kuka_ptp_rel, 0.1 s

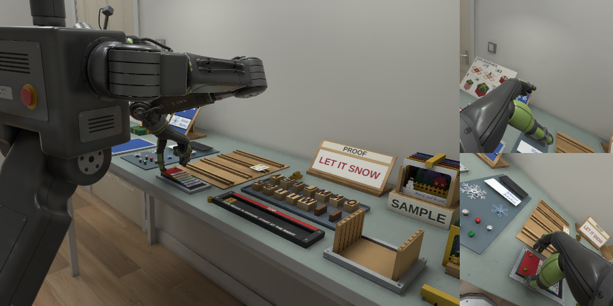R joints 87 16 -113 129 -136 99 -48, 357 -44 865, 1 -1 -100, 96 -27 2, 61, tips 15 8 125, 24 85 125, 6 84 126, -10 41 61, -22 39 57. L joints 42 29 -8 135 34 -88 79, 495 152 1175, 51 -69 -51, -86 -43 -26, 96, tips 15 12 123, 21 -106 124, 4 -106 125, -13 -107 122, -28 -104 102. Torso joints 412. Base. Camera -461 -714 1229, 83 48 -30, 51 -86 4

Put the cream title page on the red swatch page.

R: PTP_REL {A1 1.29, A2 2.60, A3 0.03, A4 -0.05, A5 0.13, A6 -1.85, A7 -2.29}
R: GRIP(61.4)
R: SET_ring({ring_x 0.0, ring_y -0.2, ring_z 0.9})
